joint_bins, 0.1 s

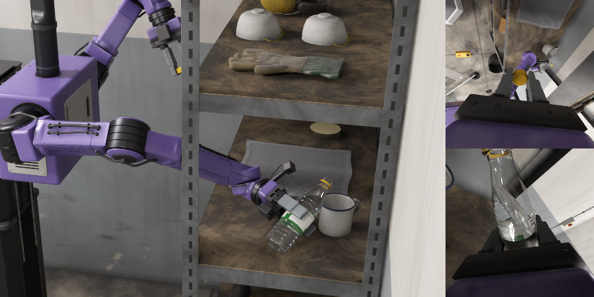R joints 103 12 43 64 6 91 33, 766 -262 95, 76 -64 -9, -26 -43 86, 59. L joints 150 30 79 103 98 90 135, 416 3 349, 43 -27 -86, 90 3 44, 30. Torso joints 760. Camera 829 -1755 979, -15 89 -43, 98 18 2

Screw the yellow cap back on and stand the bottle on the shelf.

127 126 127 125 129 128 122 148 128 128 128 128 128 128 128 62 128
